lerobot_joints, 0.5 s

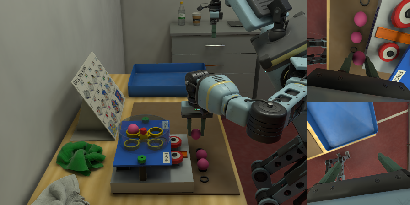R joints 39 119 7 103 122 -97 15, 380 -486 290, 0 0 -100, 0 -100 0, 110. L joints 124 65 -87 120 93 -94 -27, 441 302 101, 1 0 -100, 99 12 1, 36. Torso joints 347. Base. Camera 413 1374 728, 15 -89 -42, -99 -16 -3
{"right_j1.pos": 38.9, "right_j2.pos": 118.9, "right_j3.pos": 7.1, "right_j4.pos": 103.4, "right_j5.pos": 121.9, "right_j6.pos": -97.3, "right_j7.pos": 15.3, "right_grip.pos": 100, "left_j1.pos": 123.6, "left_j2.pos": 64.6, "left_j3.pos": -87.1, "left_j4.pos": 120.5, "left_j5.pos": 93.2, "left_j6.pos": -93.6, "left_j7.pos": -27.3, "left_grip.pos": 33, "t1.pos": 347.0, "forward.pos": 0.0, "left.pos": 0.0, "turn_left.pos": 0.0}

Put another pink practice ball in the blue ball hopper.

{"right_j1.pos": 38.8, "right_j2.pos": 118.8, "right_j3.pos": 7.1, "right_j4.pos": 103.5, "right_j5.pos": 121.7, "right_j6.pos": -97.2, "right_j7.pos": 15.3, "right_grip.pos": 100, "left_j1.pos": 132.1, "left_j2.pos": 59.8, "left_j3.pos": -82.5, "left_j4.pos": 101.0, "left_j5.pos": 99.0, "left_j6.pos": -105.1, "left_j7.pos": -52.1, "left_grip.pos": 32, "t1.pos": 347.9, "forward.pos": 0.0, "left.pos": 0.2, "turn_left.pos": 0.0}
